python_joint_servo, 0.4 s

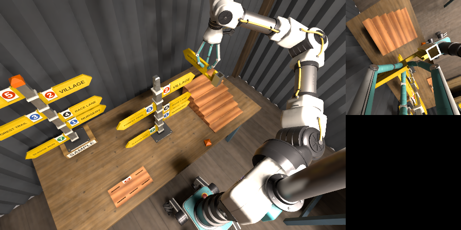R joints 119 54 -93 105 110 -103 -71, 544 -282 494, 0 1 -100, -56 83 1, 13, tips 0 -9 199, 15 10 199, -11 7 199. Torso joints 353. Base. Camera 102 274 1104, 41 -34 -84, -60 -80 3
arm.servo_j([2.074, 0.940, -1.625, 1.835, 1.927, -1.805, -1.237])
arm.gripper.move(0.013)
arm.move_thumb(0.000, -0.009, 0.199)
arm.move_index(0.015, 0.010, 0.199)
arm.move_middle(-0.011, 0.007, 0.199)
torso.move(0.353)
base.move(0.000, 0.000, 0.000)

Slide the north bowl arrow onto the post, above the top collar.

arm.servo_j([2.162, 0.691, -1.591, 1.670, 2.040, -1.865, -1.645])
arm.gripper.move(0.000)
arm.move_thumb(0.000, 0.009, 0.192)
arm.move_index(-0.007, -0.003, 0.190)
arm.move_middle(0.011, -0.009, 0.188)
torso.move(0.354)
